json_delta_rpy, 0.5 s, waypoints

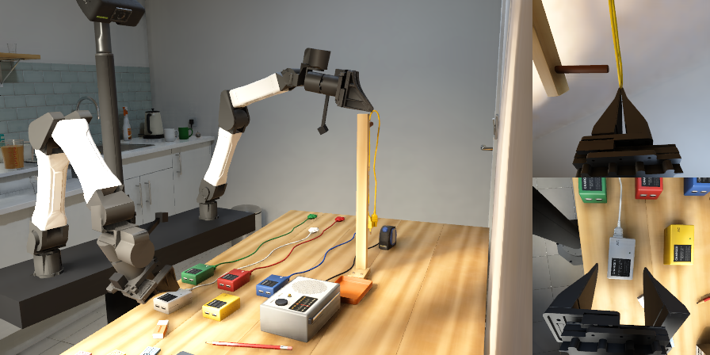R 372 -204 66, 2 49 -87, 100 -2 1, 73. L 633 342 436, 97 12 -20, -12 99 2, 1. Camera 1178 -929 503, -57 80 -18, 82 57 -2

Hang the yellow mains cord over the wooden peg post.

{"right": {"position": {"x": 0.2, "y": 0.1, "z": 0.1}, "rotation": {"roll": 0.0, "pitch": -0.1, "yaw": 0.1}}, "left": {"position": {"x": 0.4, "y": -22.2, "z": -4.5}, "rotation": {"roll": 0.1, "pitch": 0.6, "yaw": 0.0}, "grip": 0.00}}
